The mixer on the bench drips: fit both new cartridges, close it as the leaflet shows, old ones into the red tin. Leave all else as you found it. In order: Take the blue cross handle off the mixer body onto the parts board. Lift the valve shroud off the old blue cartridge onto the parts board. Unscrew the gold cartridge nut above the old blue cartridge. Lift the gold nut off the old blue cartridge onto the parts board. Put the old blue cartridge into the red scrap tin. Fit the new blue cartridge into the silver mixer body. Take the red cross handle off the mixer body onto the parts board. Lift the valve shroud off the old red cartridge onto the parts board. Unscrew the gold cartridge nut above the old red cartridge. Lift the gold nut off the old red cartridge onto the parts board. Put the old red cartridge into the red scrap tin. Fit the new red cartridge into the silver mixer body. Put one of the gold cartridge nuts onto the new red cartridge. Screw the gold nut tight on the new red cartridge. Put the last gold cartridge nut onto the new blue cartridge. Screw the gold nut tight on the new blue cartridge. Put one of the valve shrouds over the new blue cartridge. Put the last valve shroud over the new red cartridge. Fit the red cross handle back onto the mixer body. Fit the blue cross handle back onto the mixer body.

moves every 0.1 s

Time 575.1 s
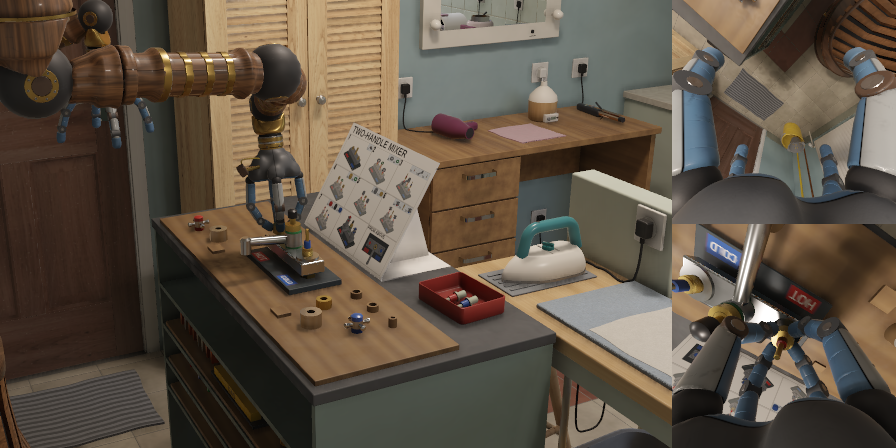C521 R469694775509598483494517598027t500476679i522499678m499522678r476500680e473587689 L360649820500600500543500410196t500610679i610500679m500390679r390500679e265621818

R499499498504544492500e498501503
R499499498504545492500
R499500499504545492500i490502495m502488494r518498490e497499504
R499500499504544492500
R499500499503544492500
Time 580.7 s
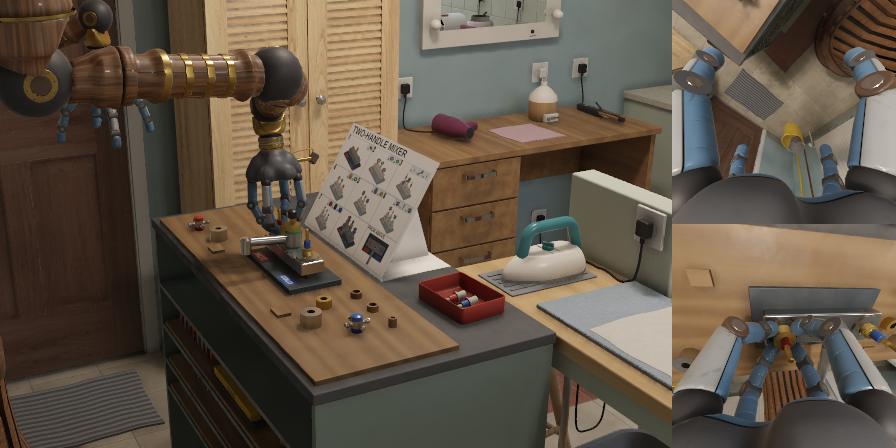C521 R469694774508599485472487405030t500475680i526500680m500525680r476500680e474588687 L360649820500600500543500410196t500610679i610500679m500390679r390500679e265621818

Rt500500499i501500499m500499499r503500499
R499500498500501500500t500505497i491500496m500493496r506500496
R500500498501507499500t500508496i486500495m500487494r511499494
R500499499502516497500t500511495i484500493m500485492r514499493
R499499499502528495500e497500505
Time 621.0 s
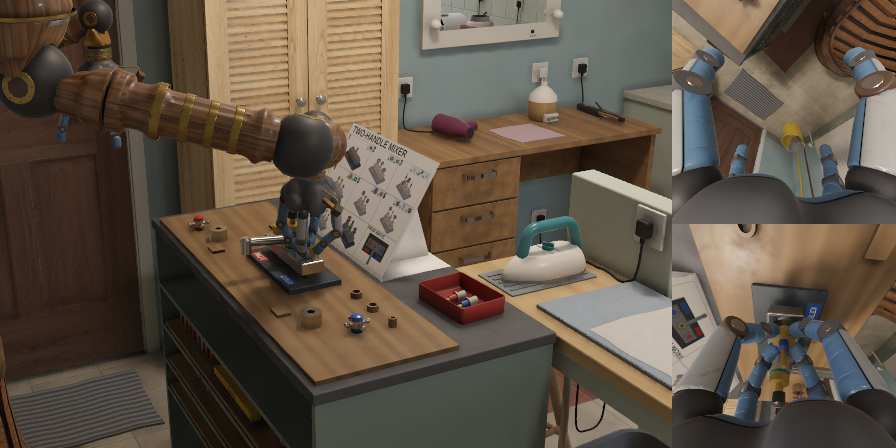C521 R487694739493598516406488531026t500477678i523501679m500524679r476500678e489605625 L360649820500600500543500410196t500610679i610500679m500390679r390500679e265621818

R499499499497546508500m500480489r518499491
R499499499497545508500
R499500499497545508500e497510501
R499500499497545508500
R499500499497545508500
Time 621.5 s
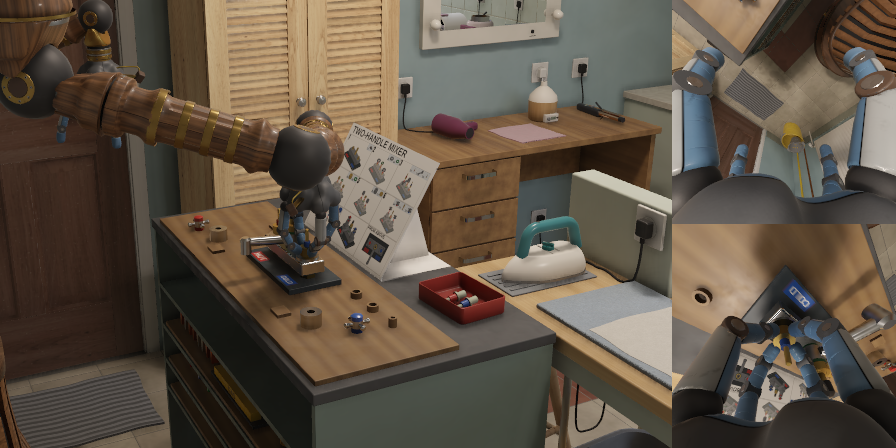C521 R487694739493599516466483593026t500478677i523499679m501523679r477501678e487609624 L360649820500600500543500410196t500610679i610500679m500390679r390500679e265621818

R499500499497546508500e496513500
R500500499497546508500t500510495i481501489m499480488r517497491
R500500499497545508500e496512501
R499500498497545508500
R499500498497545508500e495513500
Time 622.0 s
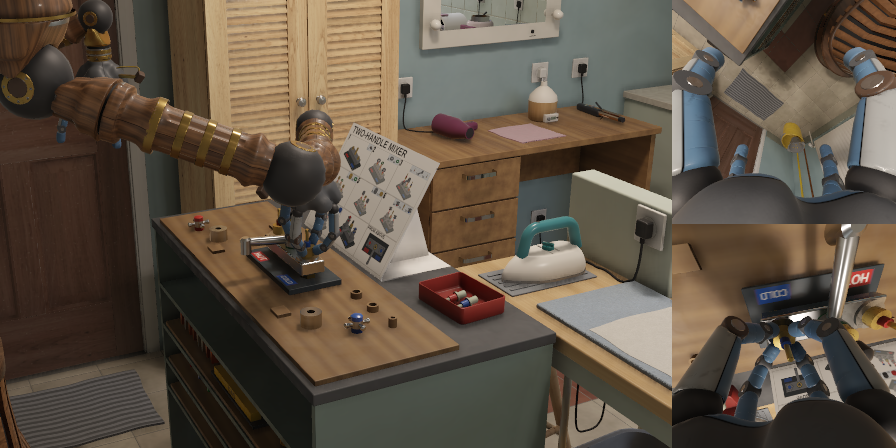C521 R487694739493599515553491585026t500477678i523499679m501523678r477501677e485616624 L360649820500600500543500410196t500610679i610500679m500390679r390500679e265621818

R499500498497546508500i481502489m498481489r515497492
R499500498497547508500e494515501
R499500499496546506500
R498501500493543503500e497507514
R497502501490541501500t500512494i481504489m496483491r514497493
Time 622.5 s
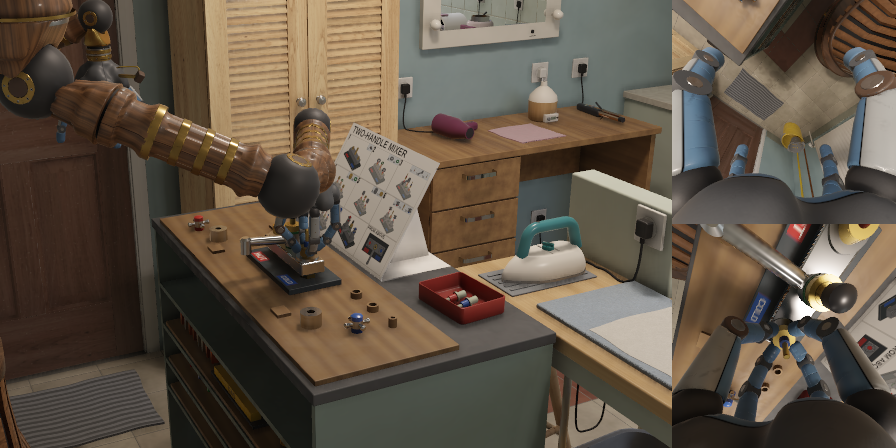C521 R487694739496599510599503514026t500476678i523498678m503522677r478501677e482622626 L360649820500600500543500410196t500610679i610500679m500390679r390500679e265621818

R497502501489540498500
R498503501490541498500i481506490m493483491r514495493e498503525
R498503500494542499500i483509491m491482491r516491492
R499503498498536500500i484511492m489482491r517488492
R499503497500526500500i486513493m487482491r518486491e495510502
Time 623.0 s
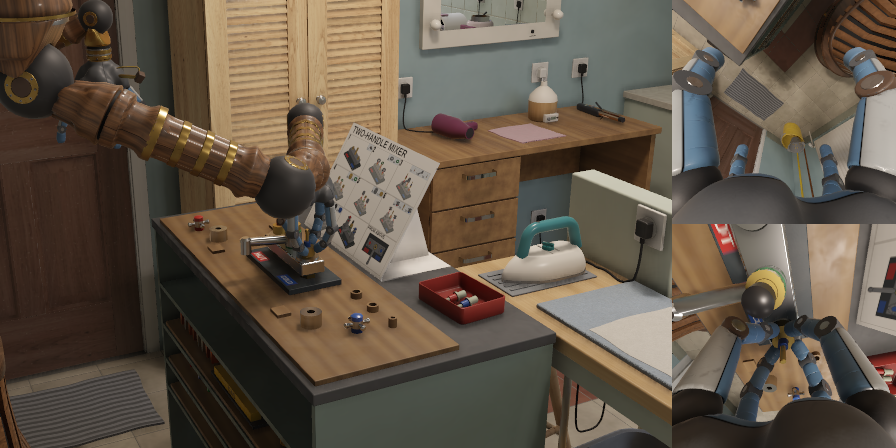C521 R487694740500600500584500446025t500477678i520494677m508522677r475504678e481626635 L360649820500600500543500410196t500610679i610500679m500390679r390500679e265621818

R499503497500516500500i486514493m485482491r518484491
Ri486515492m484482490r519489490
R498502497500502500500i485510492m483484491
hold
hold
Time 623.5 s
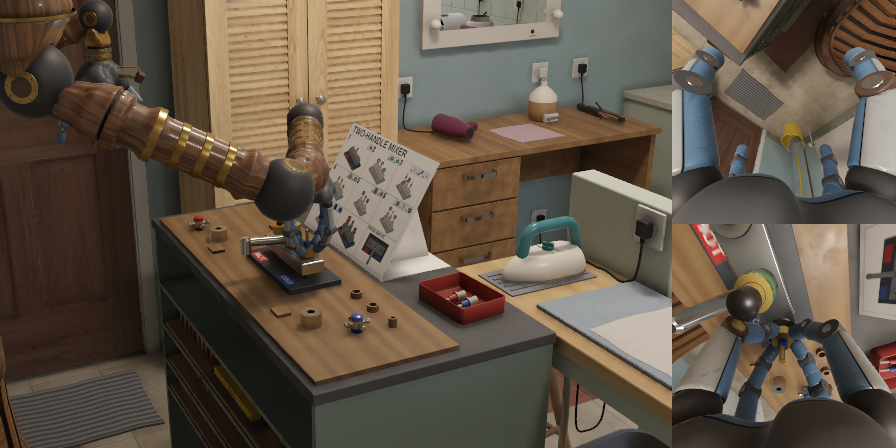C521 R488694739501600500578500438024t500477678i520504677m507521677r475502679e480627635 L360649820500600500543500410196t500610679i610500679m500390679r390500679e265621818

Rt501509495i489504494m489487493r517494491
Rt500504498i496498498m496495498r506497497
Rt500501500i501496500m500501500r499500500
R497501498t500499500i502496500m499502500
Ri502496500m498502500r498499500
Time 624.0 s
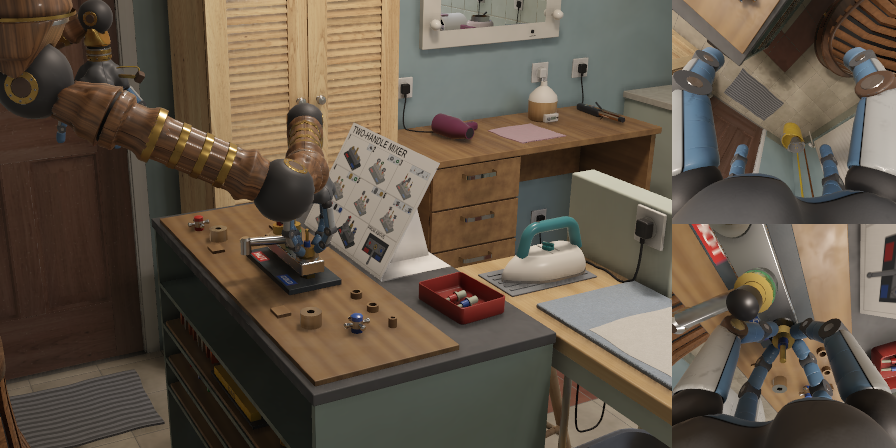C521 R487694739500600500578500437028t500475679i523502678m508523677r473502679e480627635 L360649820500600500543500410196t500610679i610500679m500390679r390500679e265621818

Rt500498499i502497500m498502500r497500500
Rt500495500i505498500m497506500r495500500
R499498498t500488500i513499500m495513500r490499500
R499490498t500491500i514499500m494513501r493498500
R500481499t500495500i508500501m496508501r495498500
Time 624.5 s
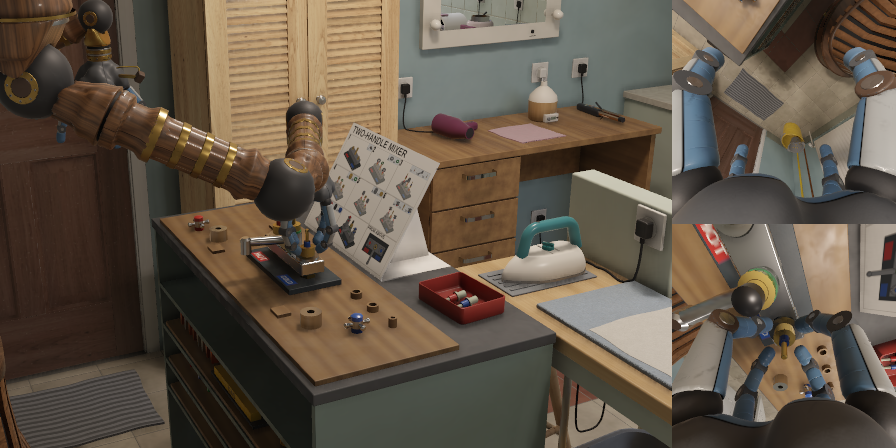C521 R487691739500600500578500437052t500464678i536500678m502536678r464501679e480627635 L360649820500600500543500410196t500610679i610500679m500390679r390500679e265621818

R500472499e506487503
R500466499m499500501e508482503
R500469497500498500500
R499476493500494500500
R500484483500485501500
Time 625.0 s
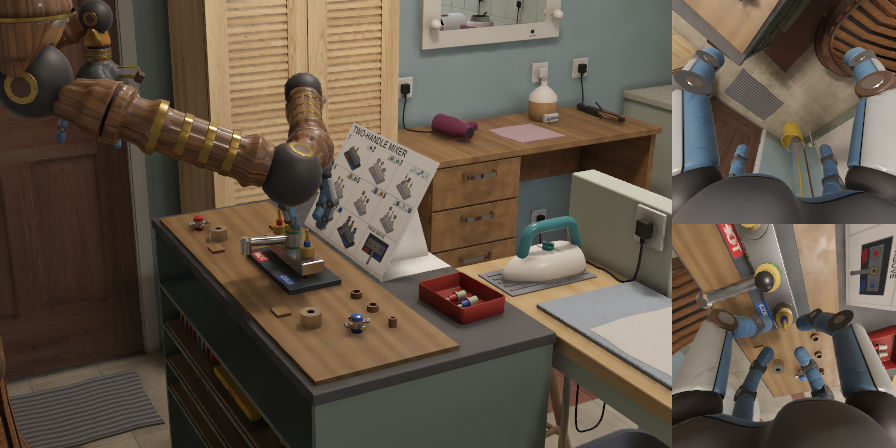C521 R487676737501600501583500444054t500463678i537500679m501537679r463500679e483620634 L360649820500600500543500410196t500610679i610500679m500390679r390500679e265621818

R501490473500475501500e505489478
R503495463499465500500e505487467
R503497456500457500500e503488461
R502500454500455501500e501488458
R502501455499456501500
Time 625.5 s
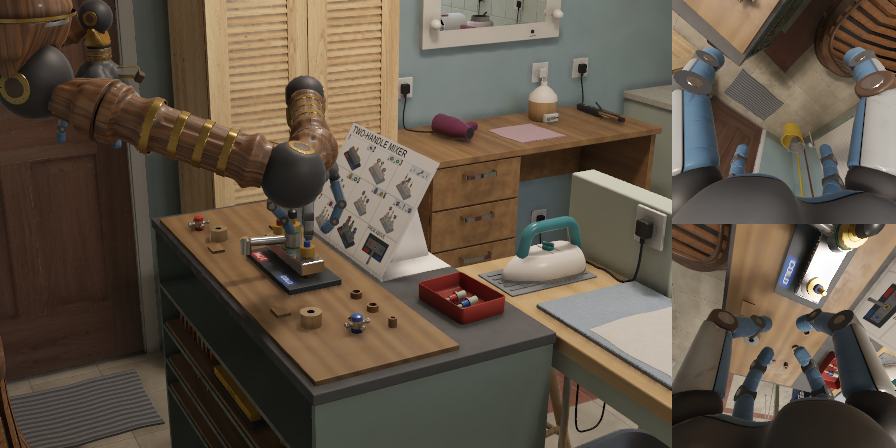C521 R488675716500600501599499515053t500464678i537500679m500537679r463500679e485613614 L360649820500600500543500410196t500610679i610500679m500390679r390500679e265621818

R502503456499457500500
R502506457500457500500e494489460
R502509457499458501500e493488461
R503515457499458501500e491491463
R503522459499460500500e489495464
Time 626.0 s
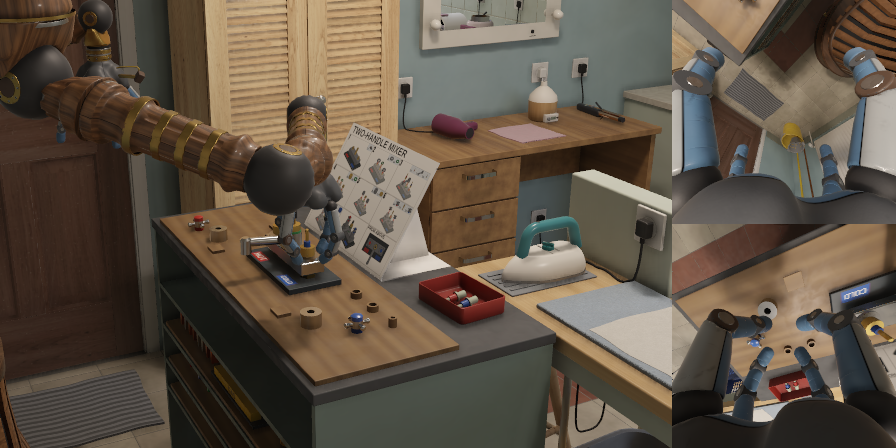C521 R490681692500600500555500583053t500464678i537500679m500537679r463500679e481608590 L360649820500600500543500410196t500610679i610500679m500390679r390500679e265621818

R502527469500470500500e489502475
R500529481500482500500e492506487
R499525491499492500500e496508496
R500518497
R499509499500500500500
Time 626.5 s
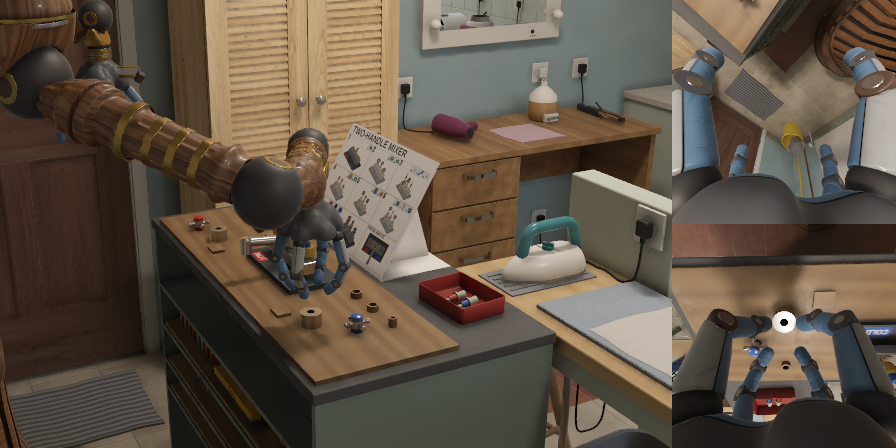C521 R490694685500600500534500594053t500464678i537500679m500537679r463500679e477611582 L360649820500600500543500410196t500610679i610500679m500390679r390500679e265621818

R499502499
hold
hold
R499504499
R499511499
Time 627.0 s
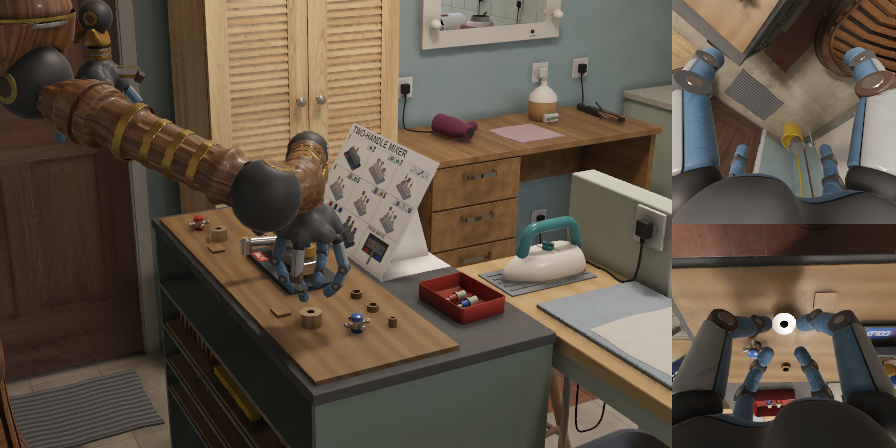C521 R490696685500600500534500594053t500464678i537500679m500537679r463500679e477612582 L360649820500600500543500410196t500610679i610500679m500390679r390500679e265621818

R499518499
R499524499
R499526499
R499524499t500502500i498500500m500497499r502500500e497510504
R499518498t500504500i496500500m500494499r504500500
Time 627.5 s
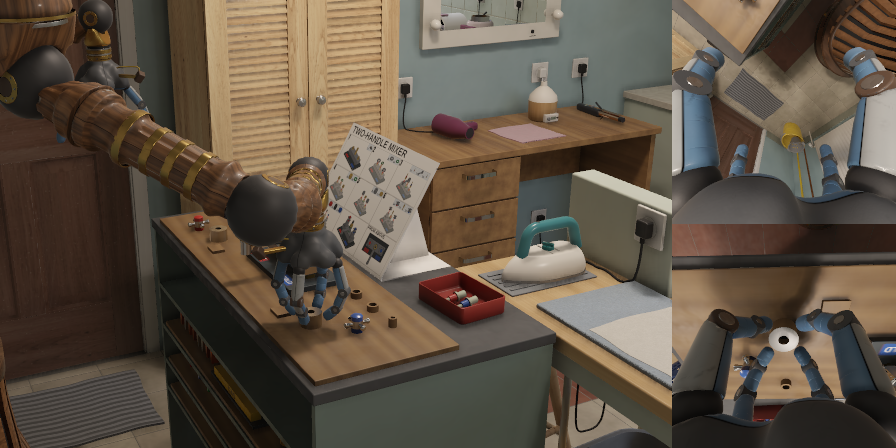C521 R490709685500600500534500594051t500465678i536500679m500535679r464500679e475618584 L360649820500600500543500410196t500610679i610500679m500390679r390500679e265621818

R499511498i496500500m500495500r504500500
R499505499t500504500i495500500m500496500r504500500
Rt500504500i495500500m500496500r504500500
Rt500504500i495500500m500495500r504500500
Rt500504500i495500500m499500500r505500500
Rt500499500i498500500r499500500
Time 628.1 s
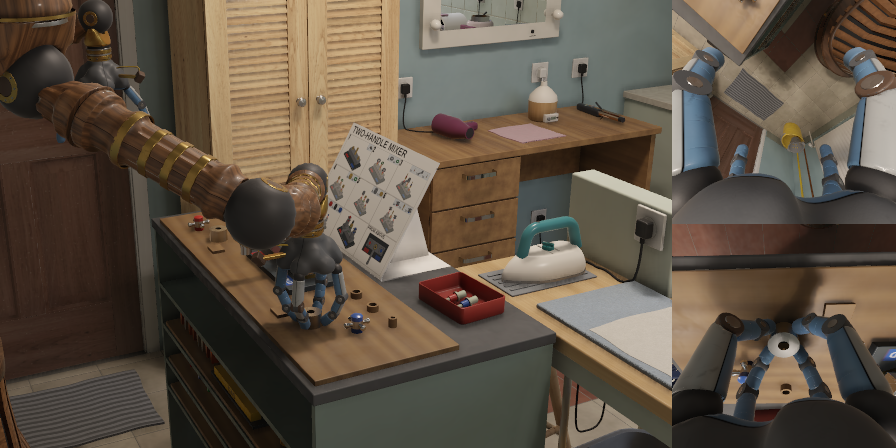C521 R490711685500600500534500594041t500470679i529500679m500531679r469500680e474620584 L360649820500600500543500410196t500610679i610500679m500390679r390500679e265621818

R500500499t500504498i493500497m500492497r507500497
R500499499t500509495i486500493m500483493r515500493
R500492499t500512494i483500491m500481491r518500491
R500482499t500513494i482500491m500481491r519500491
R499469500
R499459502e509480501
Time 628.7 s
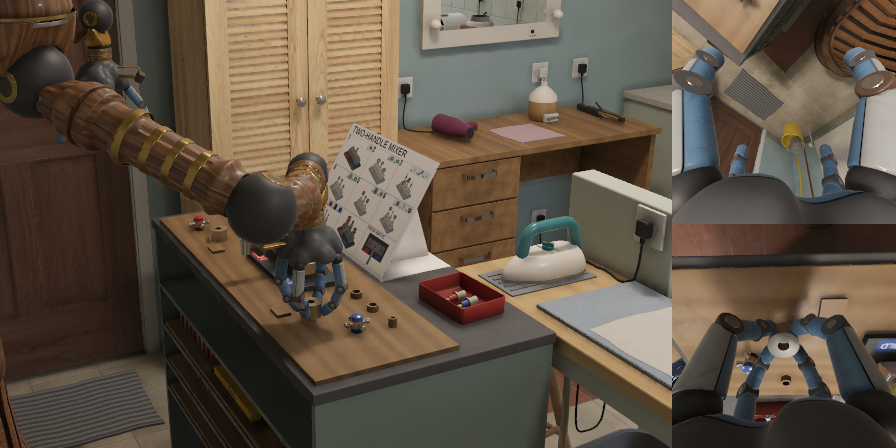C521 R490703685500600500534500594038t500471678i528500678m500529678r470500678e475616583 L360649820500600500543500410196t500610679i610500679m500390679r390500679e265621818

R499452507e512475505
R498449512e513476511
R498450518e514478517
R498454524e516478525
R498460532e517480533
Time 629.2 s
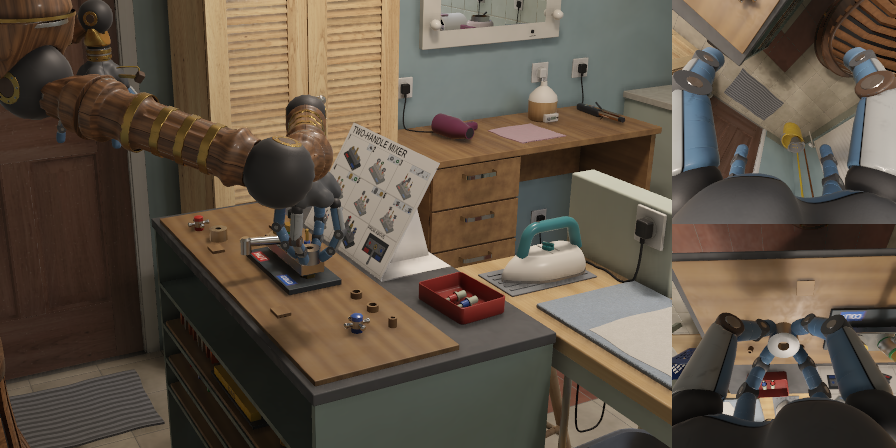C521 R489676694501600500534500594038t500471678i528500678m500529678r471500678e482603590 L360649820500600500543500410196t500610679i610500679m500390679r390500679e265621818

R497466538e516485540
R497474544e515487547
R496482549e513490551
R496491551e509497552
R496498550e506498552
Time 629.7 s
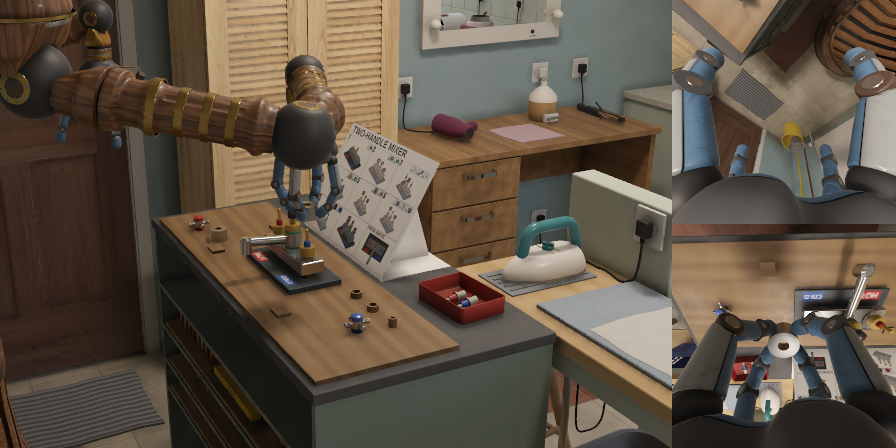C521 R488664720500600500534500594038t500471678i528500678m500529678r471500678e490597616 L360649820500600500543500410196t500610679i610500679m500390679r390500679e265621818

R496508546
R497519540
R498531526
R499539512e495519514
R500535503
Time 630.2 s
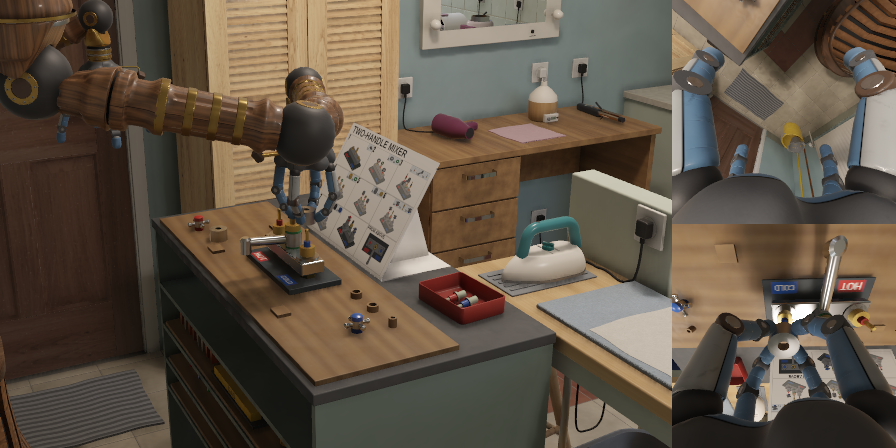C521 R487677739500600499534501594038t500471678i528500678m500529678r471500678e489602635 L360649820500600500543500410196t500610679i610500679m500390679r390500679e265621818

R500527499
R500520497
R499515497
R499508498
hold
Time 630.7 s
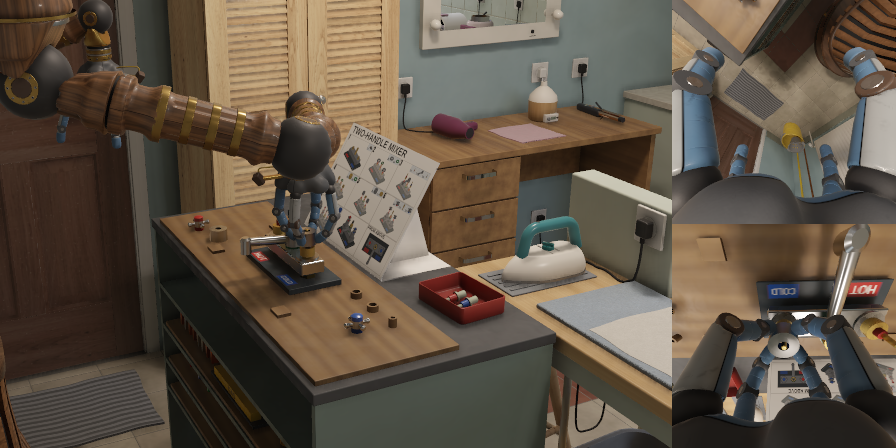C521 R487687739500600500534500594038t500471678i528500678m500529678r471500678e487608635 L360649820500600500543500410196t500610679i610500679m500390679r390500679e265621818

hold
hold
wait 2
R500504499
R501509500
R500511500
